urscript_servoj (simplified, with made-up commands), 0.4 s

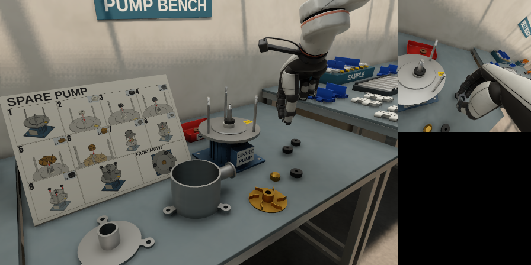R joints -19 3 135 -69 55 103, 494 13 163, 1 -1 -100, 53 -85 1, 19, tips 21 44 176, 34 84 178, 8 85 178, -15 60 80, -31 59 72. Torso joints 542. Base. Camera 215 708 426, 61 -68 -41, -75 -66 -1
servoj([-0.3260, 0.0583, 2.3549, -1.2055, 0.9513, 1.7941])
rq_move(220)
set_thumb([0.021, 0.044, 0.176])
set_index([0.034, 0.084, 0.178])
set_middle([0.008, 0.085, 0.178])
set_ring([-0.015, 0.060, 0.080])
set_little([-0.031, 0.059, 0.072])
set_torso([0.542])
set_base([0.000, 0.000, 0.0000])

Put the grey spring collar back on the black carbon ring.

servoj([-0.3405, 0.0116, 2.1505, -1.1020, 1.1905, 1.4993])
rq_move(247)
set_thumb([0.023, 0.062, 0.171])
set_index([0.032, 0.075, 0.176])
set_middle([0.008, 0.076, 0.174])
set_ring([-0.014, 0.060, 0.080])
set_little([-0.030, 0.059, 0.073])
set_base([0.000, 0.000, 0.0001])
